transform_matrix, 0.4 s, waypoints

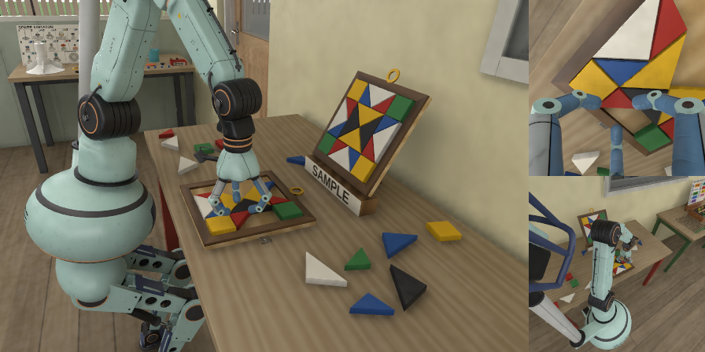R 194 -349 868, 0 -1 -100, 96 29 0, 47, tips 0 -32 133, 28 16 133, -27 15 133. Base. Camera -36 -1009 1323, 36 81 -47, 92 -39 2
matrix: -0.293 0.956 0.000 0.194 0.956 0.293 -0.010 -0.349 -0.010 -0.003 -1.000 0.868; gripper: 0.047; thumb: 0.000 -0.032 0.133; index: 0.028 0.016 0.133; middle: -0.027 0.015 0.133
base: 0.000 0.000 0.000

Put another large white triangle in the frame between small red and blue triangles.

matrix: -0.670 0.743 0.001 0.231 0.743 0.670 -0.007 -0.438 -0.006 -0.003 -1.000 0.874; gripper: 0.049; thumb: 0.000 -0.032 0.134; index: 0.029 0.016 0.134; middle: -0.029 0.016 0.133
